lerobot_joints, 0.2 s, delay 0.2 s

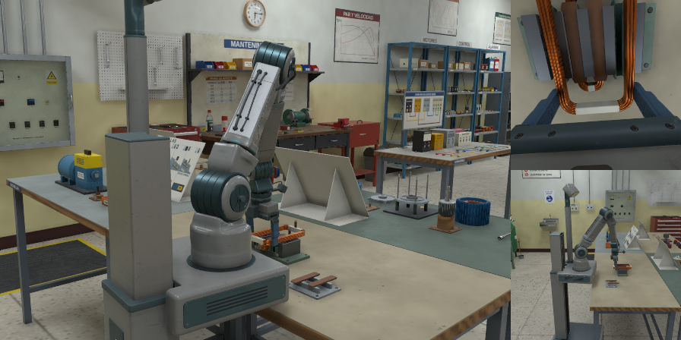R joints -15 31 28 133 -46 23 77, 359 231 927, 8 1 -100, 9 -100 0, 101. Torso joints 597. Base. Camera -566 -989 1412, 58 79 -17, 81 -59 1
{"j1.pos": -14.6, "j2.pos": 30.6, "j3.pos": 27.9, "j4.pos": 132.6, "j5.pos": -46.4, "j6.pos": 22.6, "j7.pos": 77.1, "grip.pos": 91, "t1.pos": 596.8, "forward.pos": 0.0, "left.pos": 0.0, "turn_left.pos": 0.0}

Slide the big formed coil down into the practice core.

{"j1.pos": -16.4, "j2.pos": 31.6, "j3.pos": 26.8, "j4.pos": 132.1, "j5.pos": -47.2, "j6.pos": 22.0, "j7.pos": 78.5, "grip.pos": 82, "t1.pos": 596.8, "forward.pos": 0.0, "left.pos": 0.0, "turn_left.pos": 0.0}
